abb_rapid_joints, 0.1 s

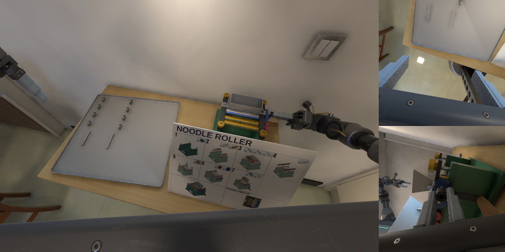R joints 39 57 -71 56 -1 77 117, 535 -405 115, 31 95 0, 41 -13 -90, 18. L joints 149 50 -133 118 -80 33 136, 423 396 394, 0 0 -100, -17 -98 0, 110. Torso joints 809. Base. Head -3 56. Camera 121 -4 673, 56 -3 -83, -5 -100 0
T_ROB_R: MoveAbsJ [38.8,56.7,-70.5,56.0,-1.2,77.5,117.4], vmax, fine, tool0;
T_ROB_R: g_MoveTo 17.9;
T_ROB_L: MoveAbsJ [148.9,50.4,-133.4,117.8,-80.0,32.8,136.4], vmax, fine, tool0;
T_ROB_L: g_MoveTo 110.0;
Set_torso [809.0];
Set_base [0.0,0.0,0.0];
Set_head [-3.1,56.0];

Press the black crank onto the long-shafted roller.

T_ROB_R: MoveAbsJ [38.9,56.6,-70.6,56.3,-1.3,77.1,117.4], vmax, fine, tool0;
T_ROB_R: g_MoveTo 0.0;
T_ROB_L: MoveAbsJ [148.9,50.5,-133.5,117.7,-80.0,32.8,136.4], vmax, fine, tool0;
